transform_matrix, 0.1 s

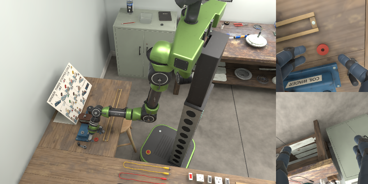R 216 -531 848, 17 -37 -91, 98 12 13, 126, tips 0 -75 146, 12 74 147, -12 74 147. L 434 454 825, 0 3 -100, -2 100 3, 64, tips 0 41 140, 12 -40 142, -12 -41 141. Base. Camera -203 943 2175, 33 -57 -76, -87 -49 -1
right matrix: -0.059 0.984 0.167 0.216 0.922 0.117 -0.369 -0.531 -0.382 0.132 -0.914 0.848; gripper: 0.126; thumb: 0.000 -0.075 0.146; index: 0.012 0.074 0.147; middle: -0.012 0.074 0.147
left matrix: -1.000 -0.017 0.000 0.434 -0.017 0.999 0.029 0.454 -0.001 0.029 -1.000 0.825; gripper: 0.064; thumb: 0.000 0.041 0.140; index: 0.012 -0.040 0.142; middle: -0.012 -0.041 0.141
base: 0.000 0.000 0.000

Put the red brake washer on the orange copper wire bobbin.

right matrix: -0.059 0.984 0.167 0.216 0.923 0.117 -0.368 -0.531 -0.381 0.132 -0.915 0.848
left matrix: -1.000 -0.018 0.000 0.436 -0.018 0.999 0.029 0.455 -0.001 0.029 -1.000 0.817; gripper: 0.057; thumb: 0.000 0.035 0.132; index: 0.012 -0.034 0.134; middle: -0.012 -0.034 0.133
